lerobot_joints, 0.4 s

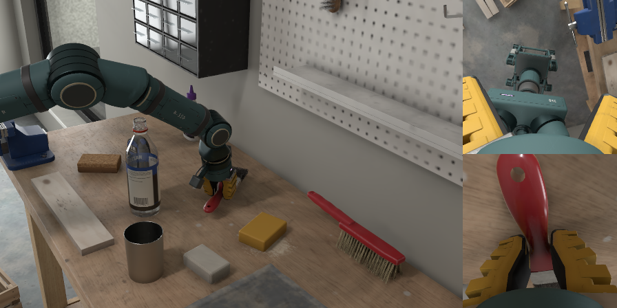R joints 85 48 25 65 -20 41 -37, 298 -799 42, 23 -11 -97, 43 90 0, 21. L joints -35 22 1 89 -17 82 40, 465 -14 427, 0 0 -100, 0 -100 0, 87. Torso joints 181. Camera -804 -752 714, 89 -6 -46, -5 -100 2
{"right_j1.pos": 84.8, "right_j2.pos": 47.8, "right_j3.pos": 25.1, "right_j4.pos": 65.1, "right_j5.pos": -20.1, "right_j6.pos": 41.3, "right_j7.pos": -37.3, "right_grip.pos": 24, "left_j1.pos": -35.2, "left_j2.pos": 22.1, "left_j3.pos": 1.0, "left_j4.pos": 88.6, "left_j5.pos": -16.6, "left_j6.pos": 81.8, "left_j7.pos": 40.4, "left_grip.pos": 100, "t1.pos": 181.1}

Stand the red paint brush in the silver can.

{"right_j1.pos": 86.0, "right_j2.pos": 44.8, "right_j3.pos": 25.0, "right_j4.pos": 69.0, "right_j5.pos": -19.8, "right_j6.pos": 40.7, "right_j7.pos": -37.2, "right_grip.pos": 13, "left_j1.pos": -35.1, "left_j2.pos": 22.1, "left_j3.pos": 0.9, "left_j4.pos": 88.6, "left_j5.pos": -16.6, "left_j6.pos": 81.8, "left_j7.pos": 40.3, "left_grip.pos": 100, "t1.pos": 181.2}
